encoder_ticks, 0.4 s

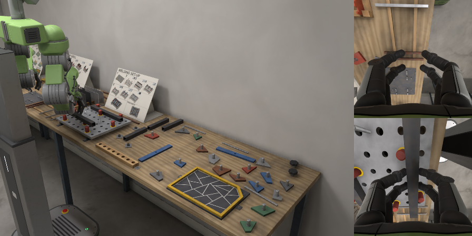R joints -50 -40 79 71 124 143 -4, 288 53 99, 0 0 -100, -100 2 0, 19, tips 19 -17 145, 18 17 145, -18 17 145, -18 -18 145. L joints 61 -21 84 50 63 -151 0, 275 550 155, 0 0 -100, -100 3 0, 34, tips 19 25 146, 18 -25 147, -18 -25 147, -18 25 147. Torso joints 789. Base. Camera -648 -1572 873, 69 59 -41, 65 -76 0
1475,1591,2949,2860,3458,3674,1997,19,19,-17,145,18,17,145,-18,17,145,-18,-18,145,2743,1814,3009,2618,2761,331,2044,34,19,25,146,18,-25,147,-18,-25,147,-18,25,147,789,0,0,2048

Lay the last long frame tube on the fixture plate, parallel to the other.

1476,1590,2952,2851,3449,3677,1991,4,19,6,134,18,-16,127,-18,-15,127,-18,16,127,2743,1814,3009,2618,2761,331,2044,34,19,26,146,18,-26,146,-18,-25,146,-18,24,147,789,0,0,2048
